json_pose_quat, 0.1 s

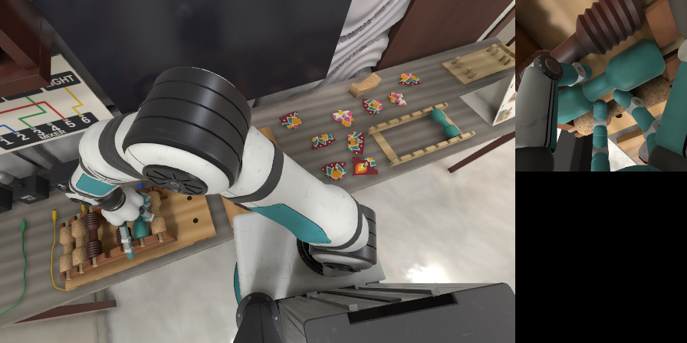R 248 516 131, 2 4 -100, 23 -97 -4, 36, tips 0 -30 146, 115 -37 127, 15 18 146, -15 18 146, -113 -37 129. Base. Camera 2 180 843, 43 -7 -90, -16 -99 0
{"arm": {"position": [0.248, 0.516, 0.131], "rotation": [0.021, -0.993, -0.116, -0.010], "gripper": 0.036, "thumb": [0.000, -0.030, 0.146], "index": [0.115, -0.037, 0.127], "middle": [0.015, 0.018, 0.146], "ring": [-0.015, 0.018, 0.146], "little": [-0.113, -0.037, 0.129]}, "base": [0.000, 0.000, 0.000]}

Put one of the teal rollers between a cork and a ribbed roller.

{"arm": {"position": [0.247, 0.516, 0.147], "rotation": [0.020, -0.993, -0.116, -0.010], "gripper": 0.040, "thumb": [0.000, -0.030, 0.147], "index": [0.114, -0.037, 0.128], "middle": [0.015, 0.021, 0.147], "ring": [-0.015, 0.020, 0.147], "little": [-0.112, -0.037, 0.129]}}
